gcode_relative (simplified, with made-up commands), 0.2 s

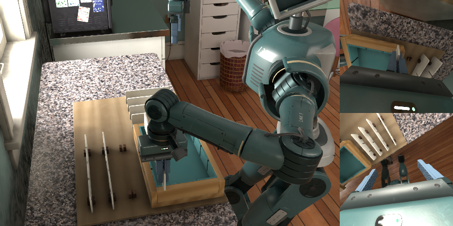R 399 -121 278, 0 0 -100, 0 -100 0, 110. L 380 435 115, 0 0 -100, 95 33 0, 3. Base. Camera 286 1167 773, 9 -84 -54, -99 -11 0

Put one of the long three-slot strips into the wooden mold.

T2 G91 G1 X-28.4 Y-25.6 Z-1.7 A-0.1 B-0.1 C0.0 S0.0
